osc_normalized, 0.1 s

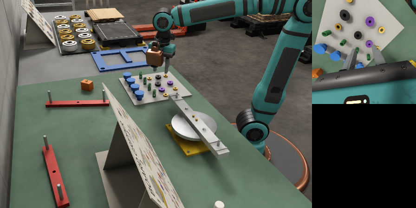R 478 -220 100, 0 1 -100, -74 67 0, 43. Base. Camera 941 796 632, -34 -77 -54, -92 38 4

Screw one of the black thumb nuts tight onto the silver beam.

[0.000, -0.022, -0.071, -0.001, -0.002, -0.012, 0.22, 0.000, 0.000, 0.000]
